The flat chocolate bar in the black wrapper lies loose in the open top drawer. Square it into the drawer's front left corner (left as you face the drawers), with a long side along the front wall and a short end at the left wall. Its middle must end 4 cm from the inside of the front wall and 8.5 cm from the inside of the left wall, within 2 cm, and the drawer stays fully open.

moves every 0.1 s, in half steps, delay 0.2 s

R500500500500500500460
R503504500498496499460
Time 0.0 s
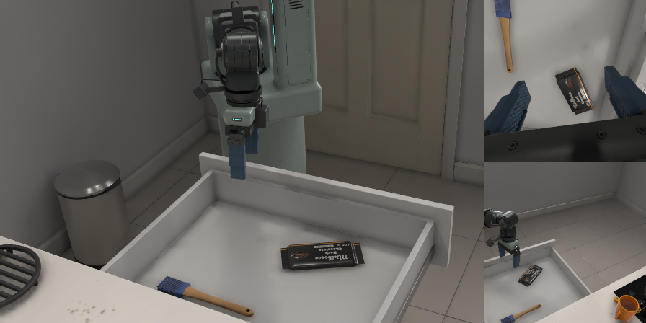C530 R486667534494600496525505597094e488617560

R507510498496490499460
R514518496493484499500
R522524495491476498460
R526530494489470498460
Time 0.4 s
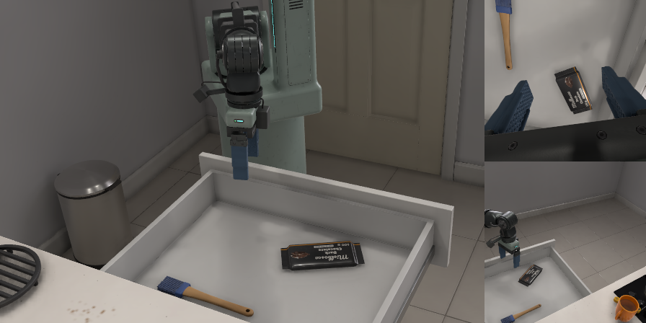C530 R487670534495600493518508598079e489619562

R526534494486468498460
R529534493487466500460
R529534493487466500460
R529536493487466500460
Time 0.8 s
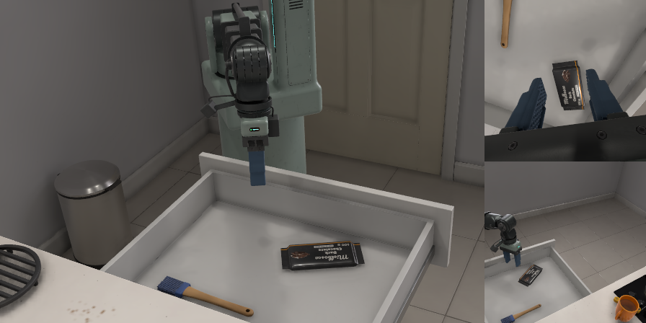C530 R493677532499599483494517598043e492626566

R529536493489466501466
R528536492489466501500
R528538492487466502500
R528538492489466504500
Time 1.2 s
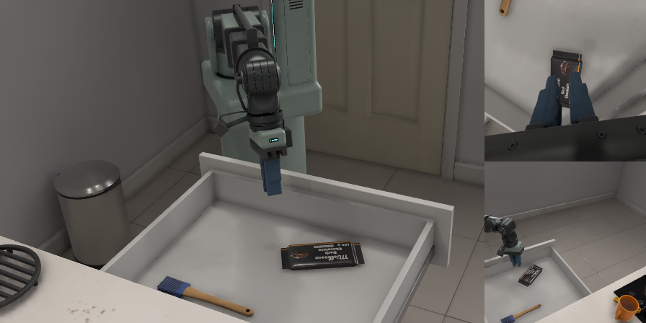C530 R500685531504597475469525592007e495634570

R529536491489464504500
R528538492489464504500
R526540491490466505500
R525542490490466505500
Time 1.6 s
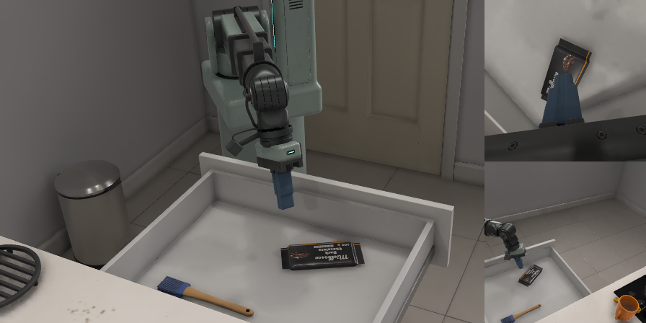C530 R506693529509594468445531577000e498642572

R526544488490466505500
R523540488490466505500
R519536490490470505500
R515530492492476503500
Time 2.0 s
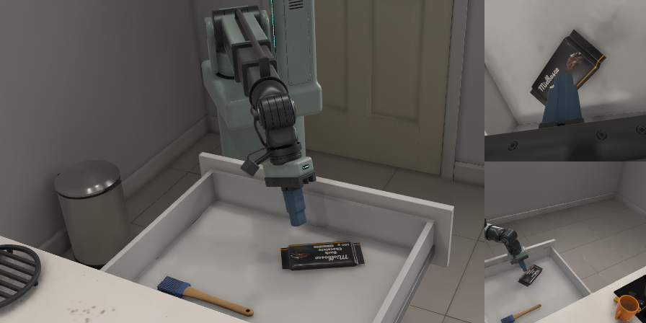C530 R511703526514593465426533558000e500651571

R511522493496484502500
R507512495497492500500
hold
hold
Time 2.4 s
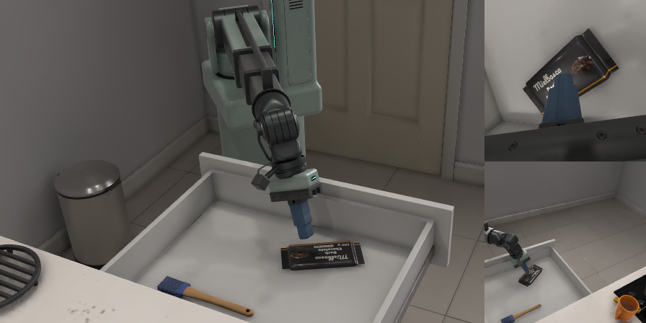C530 R514708525517591463418534547000e501656571

R500502500
R504512493
R509524484500498500500
R510532482
R508532488
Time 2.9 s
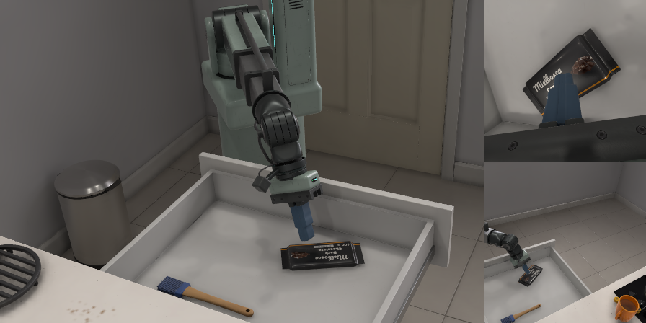C530 R514709524517591463418534546000e502659569

R505526494
R503518497
hold
hold
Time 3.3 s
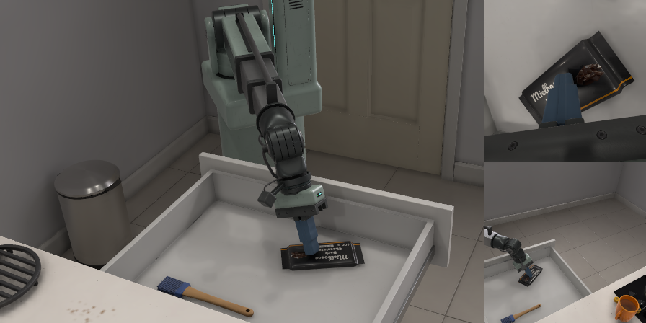C530 R516716521517591463418534546000e503663568

R508506497504504498500
R518506494507506495500
R525508495508510491500
R530508496510514488500
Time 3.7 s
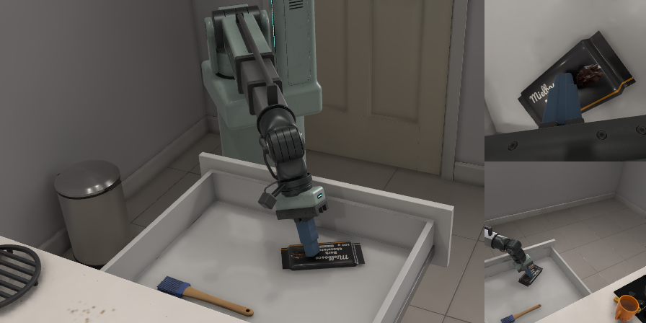C530 R517716521518592464419534548000e504663566

R533508499513518488500
R534508500515522486500
R533508505515522486500
R532508506513522488500
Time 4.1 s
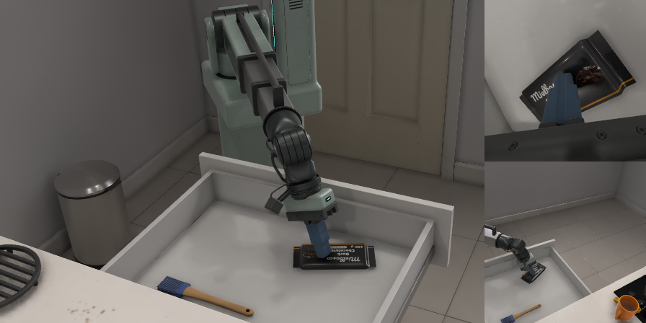C530 R523716521522593469428536559000e508663562

R529506509513524488500
R528506511515524486500
R528506511516524487500
R532506512516522487500
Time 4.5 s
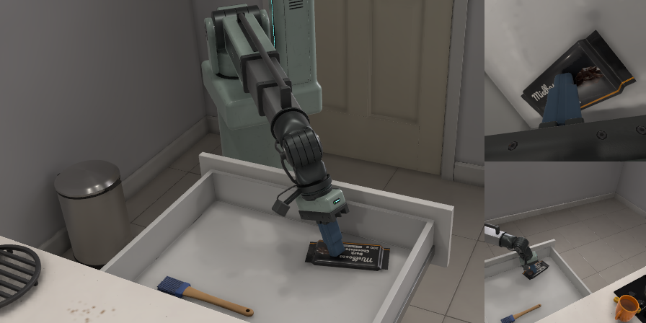C530 R530716522526593474443536574000e511662561

R534506513516522487500
R535506511518520489500
R535506509516514490500
R536506504513510490500
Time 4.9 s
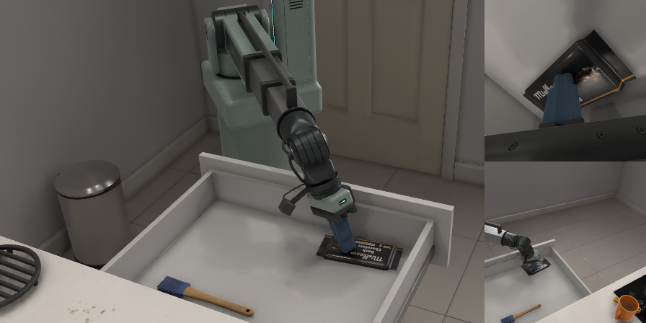C530 R536716524530593480460532586000e515662560

R534506500512504492500
R532506496511500493500
R529506493508498494500
R527506497507498495500
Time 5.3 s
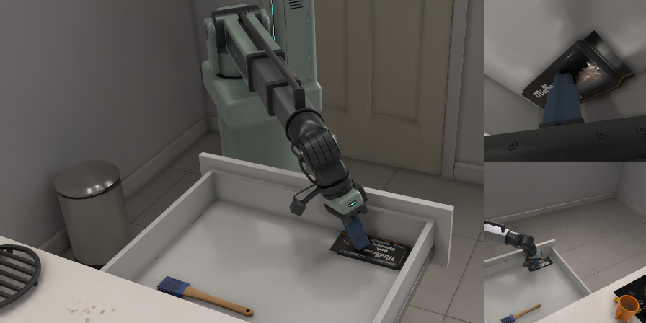C530 R543716525534593487466525591000e518662556

R520506498
hold
hold
R506490500
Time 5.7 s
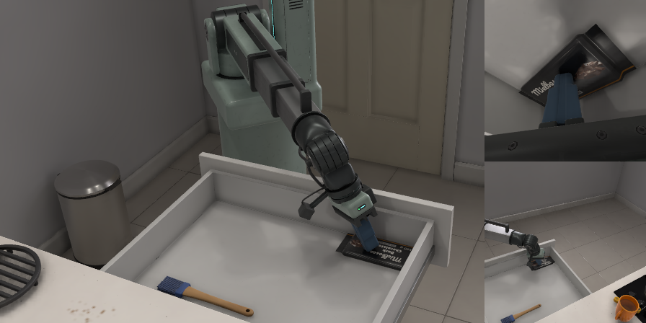C530 R546716524535593490466523591000e520662554

R503468500500500497530
R495440506497502500500
R491422511492502506500
R488418514483504514500
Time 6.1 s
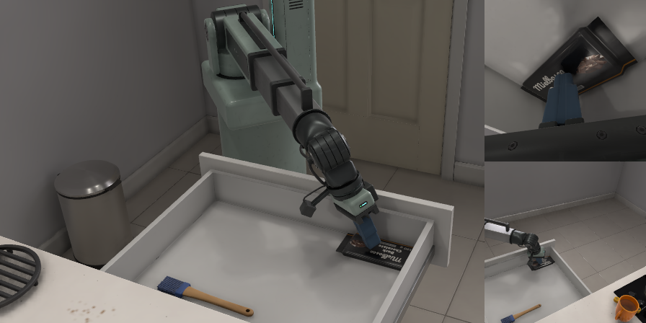C530 R547711524536593490466523591000e520656555

R487424515477506520540
R486426522476506522540
R487428528475506523537
R484434537479504519500
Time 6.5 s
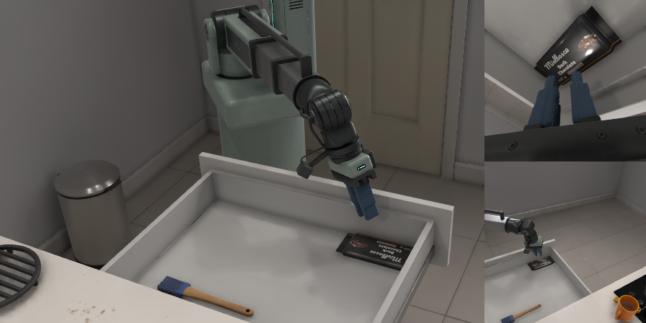C530 R544693527525594476466531589027e524640567

R486442544487502512540
R489460538492502506540
R491480526497502503535
R495490515
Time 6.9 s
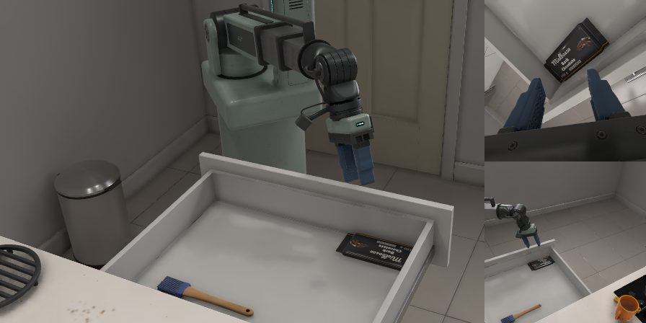C530 R541679536513592463464539585063e526631581

hold
hold
hold
hold
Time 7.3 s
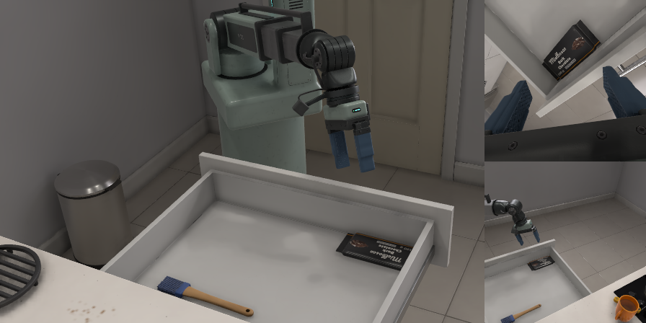C530 R540677538511592462465539585094e526630583

hold
hold
hold
hold
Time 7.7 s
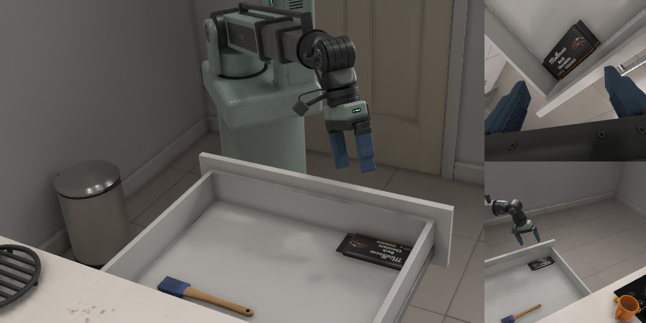C530 R540677538512592462465539585094e526630583

hold
hold
hold
hold
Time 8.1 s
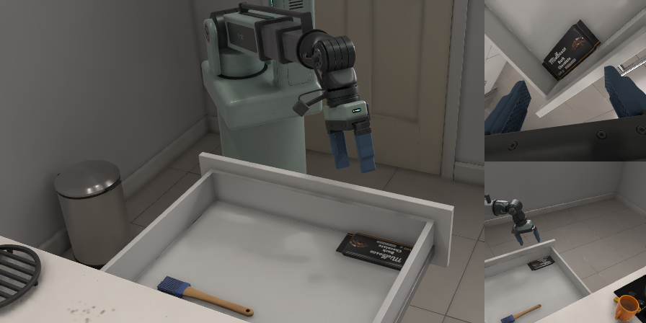C530 R540677538512592462465539585094e526630583

done
